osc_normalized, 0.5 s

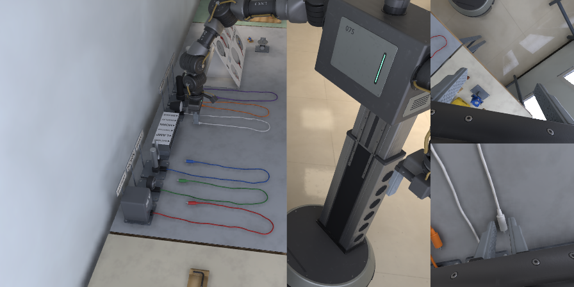R 440 -509 877, 0 0 -100, 61 80 0, 20. L 416 453 1332, 0 0 -100, 0 100 0, 110. Camera 993 658 1956, -35 -63 -69, -87 48 0

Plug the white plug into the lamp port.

[-0.001, -0.003, -0.064, 0.000, 0.000, 0.000, 0.63, 0.000, 0.000, 0.000, 0.000, 0.000, 0.000, -1.00]
